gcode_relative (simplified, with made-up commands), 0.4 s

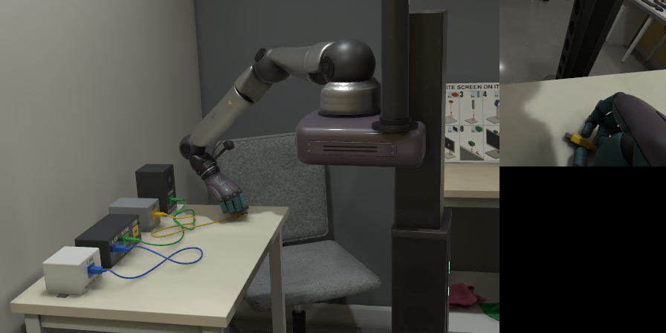R 436 -244 8, -18 -23 -96, -80 60 0, 5, tips 17 32 107, 18 61 108, 6 43 74, -10 40 66, -21 39 60. Base. Camera -227 1430 615, 34 -91 -25, -94 -33 -5

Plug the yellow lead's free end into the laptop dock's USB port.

G91 G1 X8.9 Y-1.4 Z-3.8 A0.0 B0.0 C0.0 S5.2
